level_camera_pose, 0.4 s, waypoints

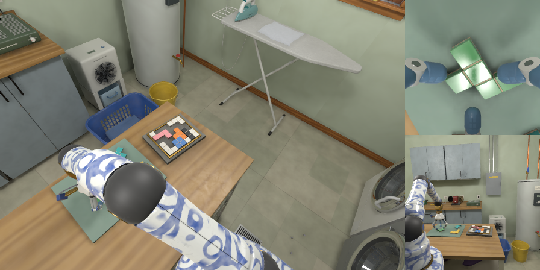R -294 768 291, 1 100 -1, -18 1 98, 54, tips 0 -35 136, 30 17 136, -30 18 136. Base. Camera 805, 8 79 61, 100 -9 0
R426692323501600499482501598054t500500500i500500500m500500500 B500500500

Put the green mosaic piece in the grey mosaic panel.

R426693322501600499482501598054m499500499
